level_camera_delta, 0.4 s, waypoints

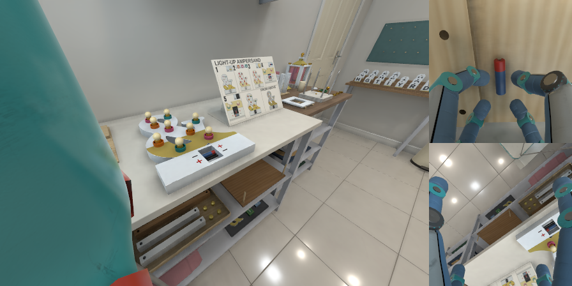R 186 -65 120, 0 100 0, -62 0 78, 126, tips 0 -73 123, 72 0 123, 0 72 123, -72 0 123. L -566 265 349, -1 100 1, 98 1 -17, 35, tips 0 24 123, 24 0 123, 0 -25 124, -24 0 123. Base. Head 52 34. Camera 319, 0 57 82, 100 0 0

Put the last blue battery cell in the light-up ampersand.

L500508500500498500492t500496499i494500499m500506499r506500499 E499499
